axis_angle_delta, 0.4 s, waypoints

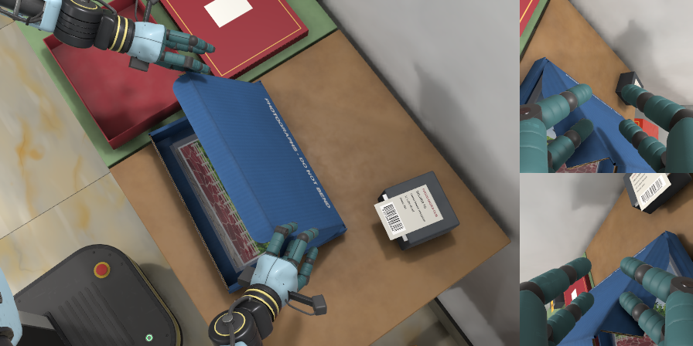R 510 -254 242, 82 30 -50, -32 -49 -81, 24, tips 18 -21 131, 19 20 131, -19 20 131, -19 -20 131. L 575 118 243, 66 -56 -50, 13 -57 81, 25, tips 19 21 131, 19 -20 131, -19 -20 131, -19 20 131. Base. Camera 331 -358 1221, 19 23 -95, 79 -61 1

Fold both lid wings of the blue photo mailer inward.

right position: 0.0 0.7 -0.1; rotation: -0.03 0.01 1.00 0.1; thumb: 0.0 0.0 0.0; index: 0.0 0.1 0.0; middle: 0.0 0.0 0.0; ring: 0.0 -0.1 0.0
left position: -0.2 -0.7 -0.1; rotation: -0.57 -0.41 -0.71 0.1; gripper: 2.5; thumb: 0.0 0.0 0.0; index: 0.0 0.0 0.0; middle: 0.0 0.0 -0.1; ring: 0.0 0.0 0.0
